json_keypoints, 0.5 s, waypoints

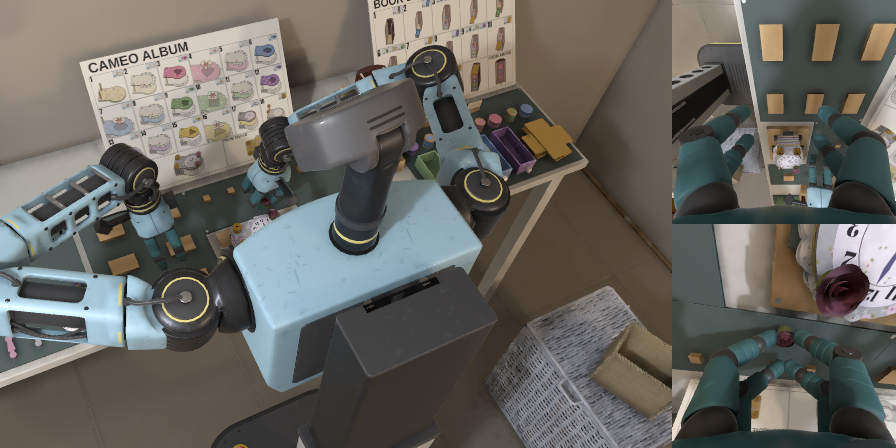R 459 -60 29, 20 4 -98, -18 98 0, 12, tips 18 -13 130, 19 15 131, -19 6 128, -19 -6 128. L 349 188 140, 0 -18 -98, 100 -1 0, 70, tips 19 43 131, 19 -43 131, -19 -43 131, -19 43 131. Base. Camera -371 351 1204, 48 -36 -80, -46 -88 12
{"right": {"points": [435.0, -63.9, 146.9, 462.1, -75.5, 29.5, 456.5, -43.7, 29.5], "thumb": [18.5, -13.0, 130.0], "index": [18.6, 15.5, 130.7], "middle": [-18.6, 6.1, 128.0], "ring": [-18.6, -5.7, 128.1]}, "left": {"points": [349.6, 208.9, 257.8, 394.3, 187.4, 139.7, 304.5, 188.4, 139.7], "thumb": [18.5, 43.0, 131.3], "index": [18.6, -43.0, 131.3], "middle": [-18.6, -42.8, 131.3], "ring": [-18.6, 42.7, 131.3]}, "base": [0.0, 0.0, 0.000]}

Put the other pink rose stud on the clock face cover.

{"right": {"points": [405.9, -63.6, 224.4, 431.6, -56.0, 107.0, 419.1, -40.3, 107.0], "thumb": [18.5, -3.3, 126.3], "index": [18.6, -1.3, 123.8], "middle": [-18.6, -1.9, 124.0], "ring": [-18.6, 2.5, 124.0]}, "left": {"points": [349.5, 208.9, 257.9, 394.2, 187.4, 139.8, 304.6, 188.3, 139.7], "thumb": [18.5, 42.8, 131.3], "index": [18.6, -43.4, 131.7], "middle": [-18.6, -43.1, 131.2], "ring": [-18.6, 42.6, 131.3]}, "base": [-0.1, 0.0, 0.000]}
